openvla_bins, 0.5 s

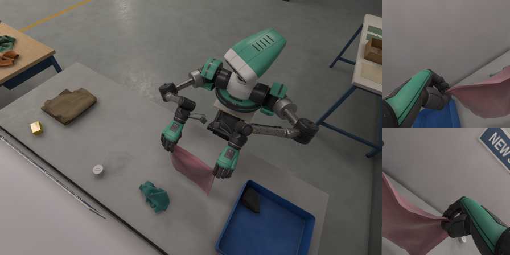R -89 99 930, -17 73 66, -47 53 -71, 0, tips 16 42 123, 21 57 125, 4 54 124, -13 51 122, -27 54 110. L 114 194 851, -18 73 66, 47 -53 71, 0, tips 16 -43 123, 21 -58 126, 4 -55 124, -12 -52 122, -27 -54 109. Base. Camera 1161, 5 -57 -82

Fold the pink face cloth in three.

128 128 128 128 128 128 0 128 128 128 128 128 128 128 128 128 128 128 128 128 128 128 128 128 128 128 128 128 0 128 128 128 128 128 128 128 128 128 128 128 128 128 128 128 128 128 128
